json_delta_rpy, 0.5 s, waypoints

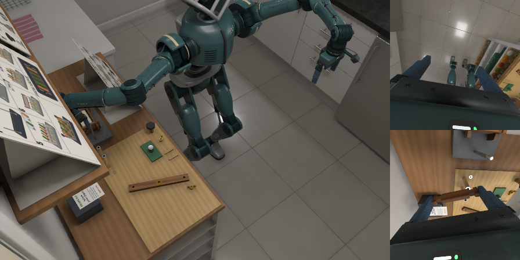R 45 -720 193, 17 4 -98, -24 97 0, 103. L 540 209 391, 0 0 -100, 0 -100 0, 110. Base. Camera 1008 -853 1403, -46 37 -81, 62 79 1

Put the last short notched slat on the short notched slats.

{"right": {"position": {"x": -0.6, "y": 0.2, "z": 0.3}, "rotation": {"roll": 0.0, "pitch": -0.1, "yaw": 0.0}, "grip": 0.85}, "left": {"position": {"x": -0.2, "y": 0.3, "z": -0.5}}, "base": {"forward": -24.1, "left": 50.6, "turn_left": -13.4}}
